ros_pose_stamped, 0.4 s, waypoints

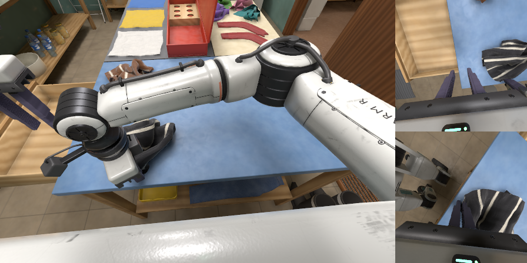R 305 143 814, 0 0 -100, 90 43 0, 6. L 419 357 927, 0 0 -100, 0 -100 0, 39. Base. Head -5 56. Camera 140 -6 1252, 56 -5 -83, -9 -100 0
right_pose: {position: {x: 0.3050, y: 0.1434, z: 0.8136}, orientation: {x: 0.532, y: 0.846, z: 0.002, w: 0.000}}
right_gripper: {position: 0.0057}
left_pose: {position: {x: 0.4190, y: 0.3565, z: 0.9267}, orientation: {x: -1.000, y: 0.000, z: 0.000, w: 0.001}}
left_gripper: {position: 0.0387}
base: {forward: 0.0000, left: 0.0000, turn_left: 0.000}
head: {pan: -0.087, tilt: 0.977}

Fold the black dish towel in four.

right_pose: {position: {x: 0.3080, y: 0.1445, z: 0.8116}, orientation: {x: 0.533, y: 0.846, z: 0.002, w: 0.000}}
right_gripper: {position: 0.0007}
left_pose: {position: {x: 0.4194, y: 0.3567, z: 0.9264}, orientation: {x: -1.000, y: 0.000, z: 0.000, w: 0.001}}
